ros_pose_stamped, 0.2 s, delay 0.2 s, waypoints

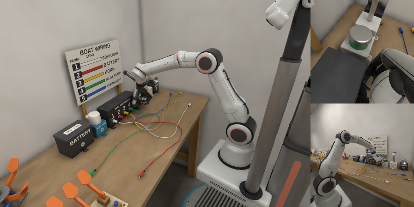R 735 39 850, 21 37 -91, 15 -93 -34, 0, tips 22 52 154, 26 79 157, 10 64 89, -14 62 79, -31 59 72. Base. Camera -109 814 1459, 58 -67 -46, -77 -64 -3
pose: {position: {x: 0.7351, y: 0.0393, z: 0.8500}, orientation: {x: -0.975, y: -0.056, z: -0.116, w: 0.183}}
gripper: {position: 0.0000}
thumb: {thumb_x: 0.0220, thumb_y: 0.0523, thumb_z: 0.1544}
index: {index_x: 0.0259, index_y: 0.0792, index_z: 0.1575}
middle: {middle_x: 0.0096, middle_y: 0.0641, middle_z: 0.0886}
ring: {ring_x: -0.0143, ring_y: 0.0615, ring_z: 0.0790}
little: {little_x: -0.0314, little_y: 0.0595, little_z: 0.0716}
base: {forward: 0.0000, left: 0.0000, turn_left: 0.000}

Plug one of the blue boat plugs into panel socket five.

pose: {position: {x: 0.7336, y: 0.0380, z: 0.8500}, orientation: {x: -0.973, y: -0.081, z: -0.111, w: 0.186}}
thumb: {thumb_x: 0.0282, thumb_y: 0.0747, thumb_z: 0.1422}
index: {index_x: 0.0310, index_y: 0.0563, index_z: 0.1428}
middle: {middle_x: 0.0095, middle_y: 0.0637, middle_z: 0.0890}
ring: {ring_x: -0.0142, ring_y: 0.0619, ring_z: 0.0792}
little: {little_x: -0.0304, little_y: 0.0592, little_z: 0.0724}
base: {forward: 0.0002, left: 0.0003, turn_left: 0.000}
